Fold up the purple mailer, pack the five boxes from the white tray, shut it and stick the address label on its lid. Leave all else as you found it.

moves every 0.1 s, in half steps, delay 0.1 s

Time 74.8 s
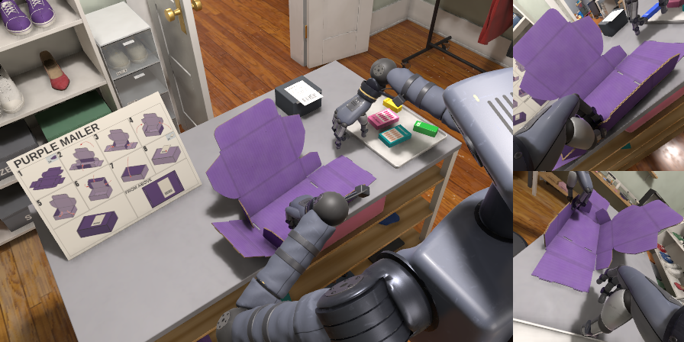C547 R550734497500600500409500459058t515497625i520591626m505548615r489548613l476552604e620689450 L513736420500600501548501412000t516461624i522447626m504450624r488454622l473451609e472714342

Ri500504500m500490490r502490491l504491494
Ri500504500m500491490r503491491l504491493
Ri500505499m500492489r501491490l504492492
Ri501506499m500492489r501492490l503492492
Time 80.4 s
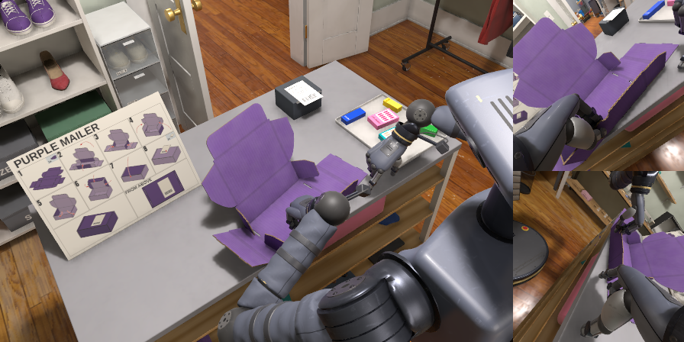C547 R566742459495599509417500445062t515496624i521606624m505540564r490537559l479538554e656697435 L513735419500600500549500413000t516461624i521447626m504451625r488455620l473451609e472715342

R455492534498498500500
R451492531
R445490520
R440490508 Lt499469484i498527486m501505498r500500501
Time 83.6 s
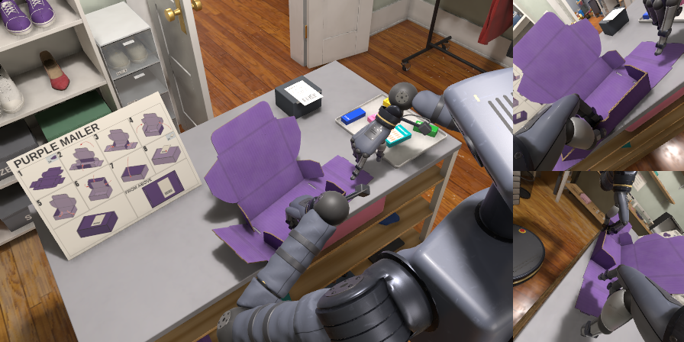C547 R557734468494600506418499443059t515497624i521602626m505540565r490537560l479537555e644696442 L513735419500600500549500413000t515461624i521448626m505450625r488454621l473451609e472715342

R526496502479502523500t500511500i500490500r497543556l493545550 L497494506500504500500
R526496502478500525500t500511500i500491499 L495484509500508500500
R524496501478500525500t500505500i500490500 L492478511500508500500
R524496501479502523500t500504500i500489500m500503500 L492476511500508500500
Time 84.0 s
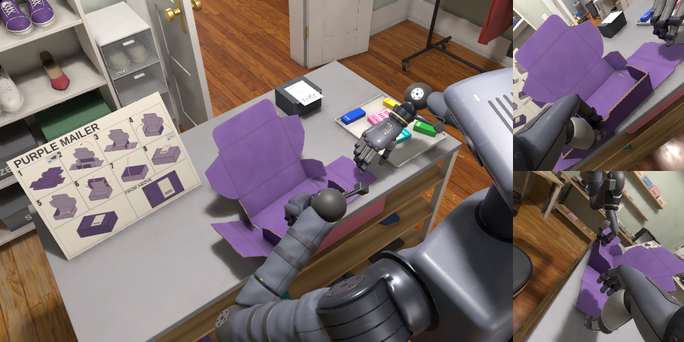C547 R562733468476597491420475446057t515511625i521589625m504576626r487576621l473577610e649698438 L512733421500600500546500411000t515461624i521448626m505450625r488453621l473451609e472714343

R526498502479500523500t500504500i500495500r500501500 L492476511500508500500
R526498502479500523500i500495500 L490476511500508500500
R524498499479500523500t500503500i500499500m500499500 L490478511500510500500
R520498499481500522500t500508499i500496500m500498500 L493480509500508500500t501470485
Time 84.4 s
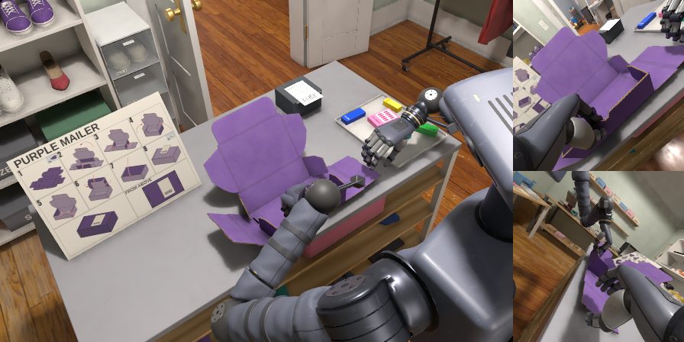C547 R567732468458588476426452452049t515515625i521580626m504578625r487578622l473580610e652701434 L510728423500600500540500409000t515461624i521448626m505450625r488453621l473451609e470711345

R512500500488500514500t500501500i500498500m499500500 L495486505
Rm500501500
hold
hold
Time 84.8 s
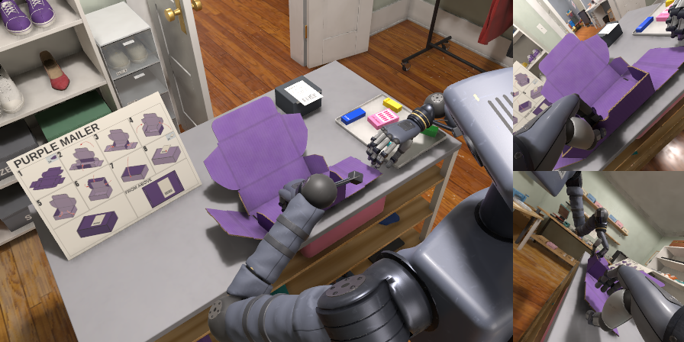C547 R569732468451582469431442456046t515517625i521578626m504578625r487578622l473580610e652703432 L509726424500600500538500408000t515461624i521448626m505450625r488453621l473451609e469709346

R494514497
R491528495 L500500500500502500500
R491534495
R489530492 L500500500
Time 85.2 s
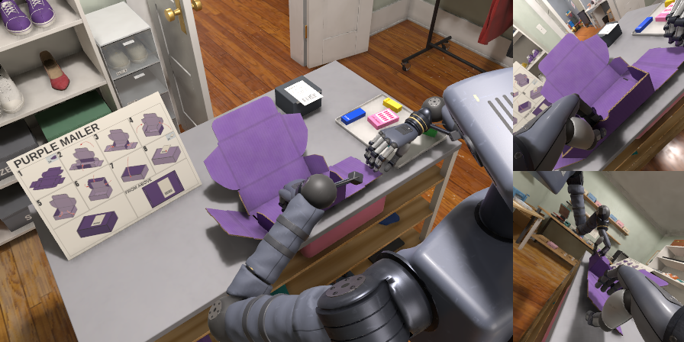C547 R568736467451582469431442456046t515517625i521578626m504578625r487578622l473580610e651704432 L509726424499600500538500407000t515461624i521448626m505450625r488453621l473451609e469709346

R476518484e492506499
R465506477
R459500474
R461498474 L500504500
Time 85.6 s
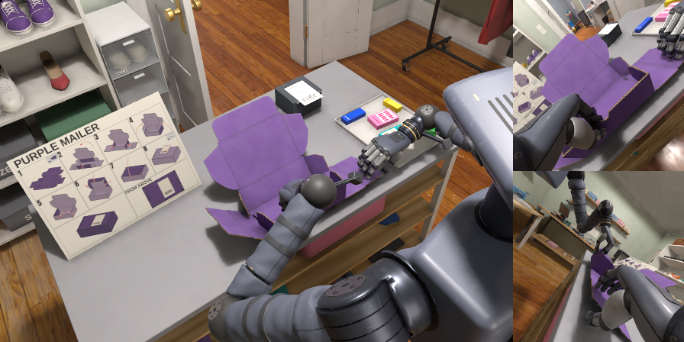C547 R562739463451582469431443456046t515517625i521578626m504578625r487578622l473580610e649706431 L509726424499600500537500407000t515461624i521448626m505450625r488453621l473451609e469709346

R476486482 L502522498
R493478495 L503542496
R500484500500500500500 L501550496
Rt499500500 L500548498e499508480
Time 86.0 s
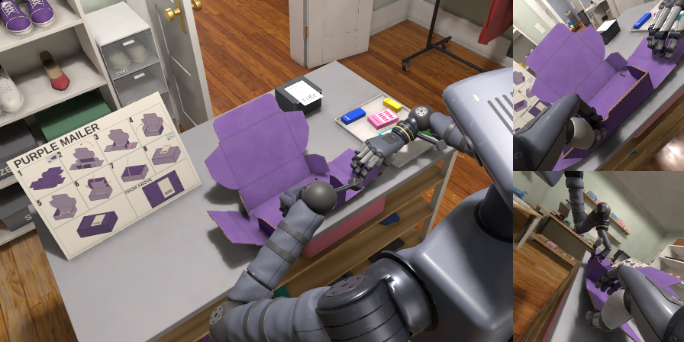C547 R557736460451582470431443456047t515516625i521578626m504578625r487578622l473580610e648707431 L510732424499600500537500407000t515461624i521448626m505450625r488453621l473451609e469711344

R496496497 L500530498
R492490497500500498500
R485474494505500491500t500500499 L500514498
R477456489511500481500 Li497526486m500504498
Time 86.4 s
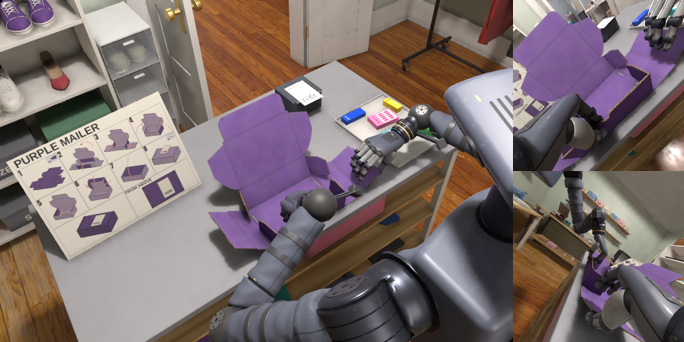C547 R557734460453583470430444456048t515515625i521578626m504578625r487578622l473580610e648707431 L510736424499600501537501407000t515461624i521448626m505450625r488453621l473451609e469712341

R466444481515500478500
R459442476518500476500t500502500
R450446471518500474500
R442452466516500474500
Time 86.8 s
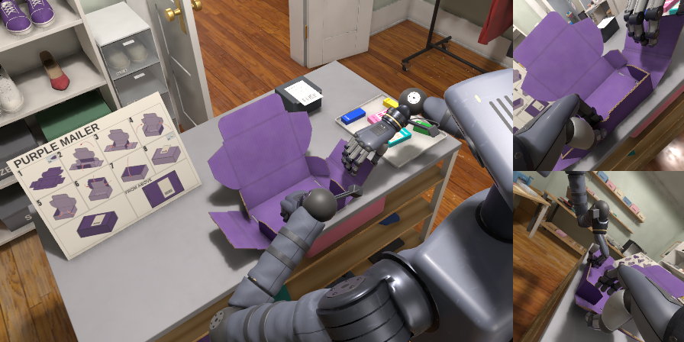C547 R550723455468593480422463450048t515514624i521578626m504578625r487578622l473580610e647701437 L510736424499600501538501407000t515461624i521448626m504450625r488453621l473451609e469712342

R435460460513500478500e446472537
R431468458508500485500t500503500
R431478458503500492500
R435488460
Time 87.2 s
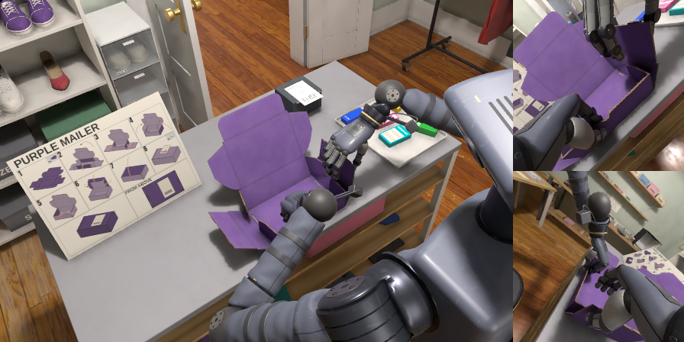C547 R536715447482598489417479448048t515515624i521578626m504578625r487578622l473580610e636696444 L510736424499600501538501407000t515461624i521448626m504450625r488453621l473451609e469712342

R457496474t500503500
R483494490
R506466501
R520442505
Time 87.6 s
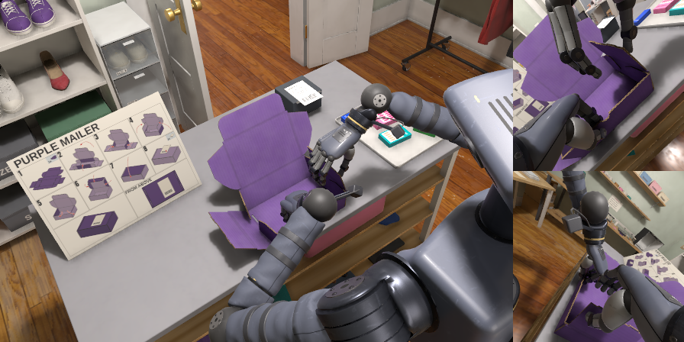C547 R529713442483598489417479448048t515515624i521578626m504578625r487578622l473580610e628696445 L510736424499600501538501407000t515461624i521448626m504450625r488453621l473451609e469712342

R515458506t500503500
R504486503
Rt500499500
Rt500498500
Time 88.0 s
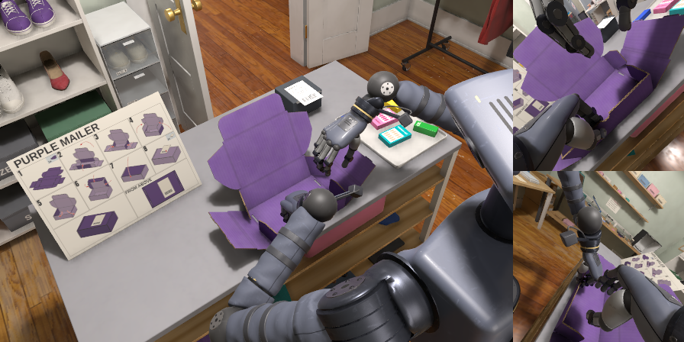C547 R531705442483598489417479448044t515518624i521578626m504578625r487578622l473580610e629693447 L510736424499600501538501407000t515461624i521448626m504450625r488453621l473451609e469712342

hold
Lt502470485i497527485r500502499
R499502504t500499500
R499502506
hold
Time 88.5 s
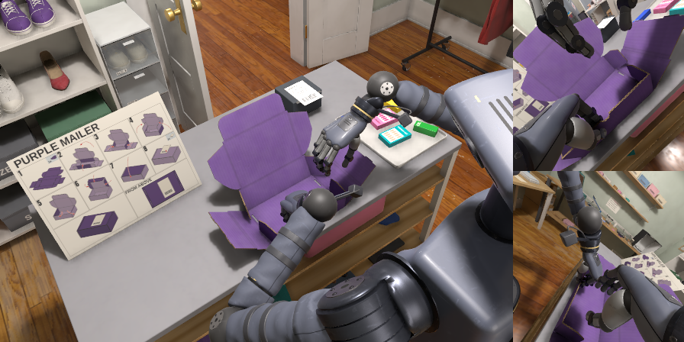C547 R531705442483598489417479448046t515517624i521578626m504578625r487578622l473580610e629693447 L510736424499600501538501407000t515461624i521448626m504450625r487454621l473451609e469712342

hold
hold
R492516525513494510500t500505500i500495500m500495500r500495500l500493500
R487532551525488522500l500491500
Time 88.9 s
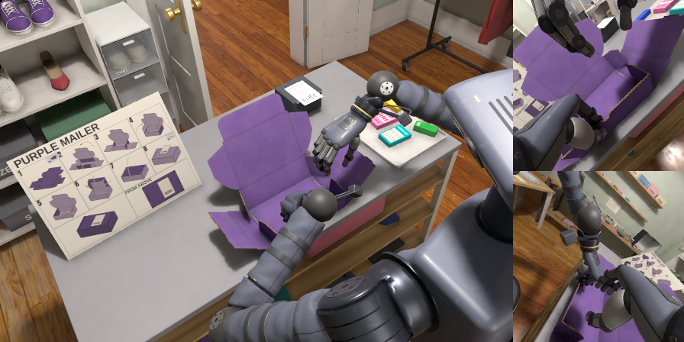C547 R531706443482598490418479447047t515516624i521578626m504578625r487578622l473580610e629693447 L510736424499600501537501407000t515461624i521448626m504450625r487454621l473451609e469712342

R488538559532484529500i500494500m500495500r500495500l500497500
R492538555534484531500t500504500i500495500m500495500r500495500l500497500
R505542553536484533500t500504500m500496500
R517546551536484533500m500497500
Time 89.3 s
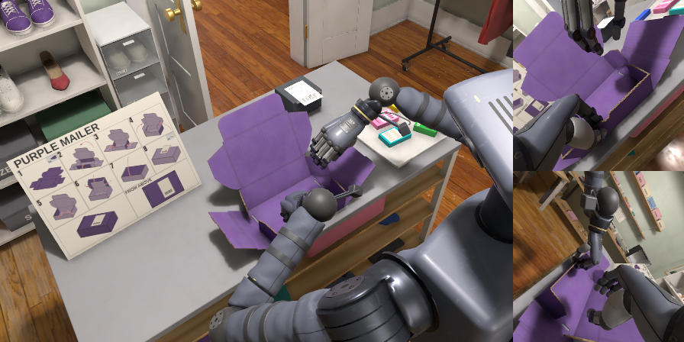C547 R528713456461591510430477432034t515522624i521570626m504571625r487571622l472573610e631697444 L510736424499600501537501407000t515461624i521448626m504450625r487454621l473451609e469712342

R523550550532484529500t500506499i500495499
R522554547527486524500t500501500i500499500
R500562544516492514500
R479564535
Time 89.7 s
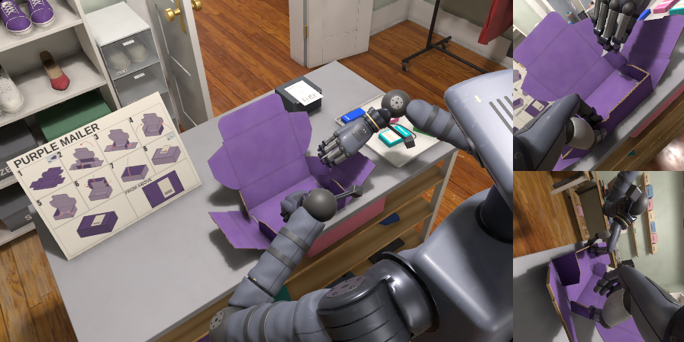C547 R532724467442578523442480421027t515526624i521567625m504569625r487569622l472571610e638703438 L510736424499600501537501407000t515461624i521448626m504450625r487454621l473451609e469712342

R473550522
R480530513
R489512505
R496504501
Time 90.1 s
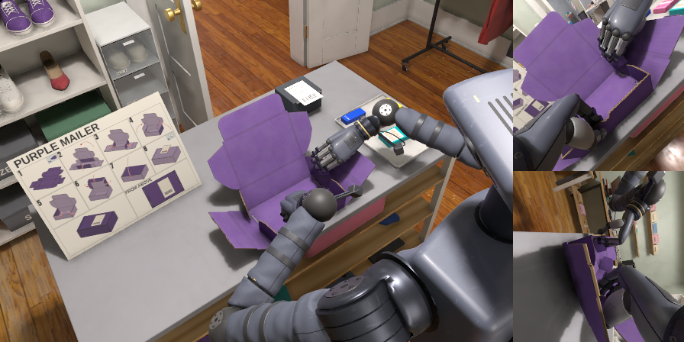C547 R528733471441577524443481420028t515525624i521568626m504569625r487569622l472571610e632706437 L510736424499600501537501407000t515461624i521448626m504450625r487454621l473451609e469712342

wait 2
Rt500504500i500495500m500496500r500496500l500496500
Rm500495500r500495500l500495500
Rt500504500i500494500m500495500r500495500l500495500
Rt500504500i500494500m500495500r500495500l500494500
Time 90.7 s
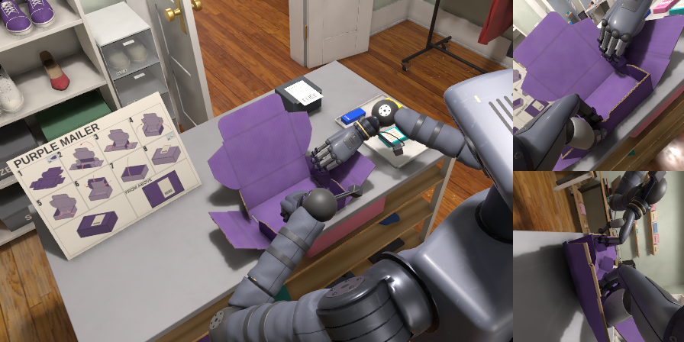C547 R527733471441577524443481420023t515528624i521565626m504566625r487566622l472568610e631707437 L510736424499600501537501407000t515461624i521448626m504450625r487454621l473451609e469712342

Rt500504500i500494500m500495500r500495500l500494500
Rt500504500i500494500m500495500r500495500l500494500
Rt500504500i500494500m500495500r500495500l500494499
Rt500504500i500494500m500495500r500495500l500494499
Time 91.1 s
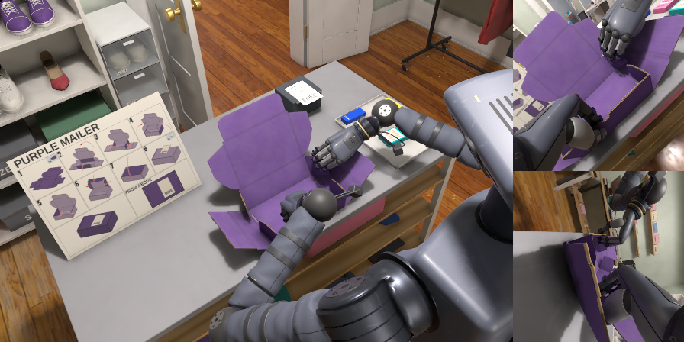C547 R527733471441577524443481420012t515532624i521558626m504560625r487560622l472561610e631706437 L510736424499600501537501407000t515461624i521448626m504450625r487454621l473451609e469712342

Rt500504500i500494499m500495500r500495500l500494500
Rt500504500m500495500r500495500 Lm500503499
Rt500505500i500498500m500495500r500495500
Rt501512495i500493497m500498498r500493500l501495500
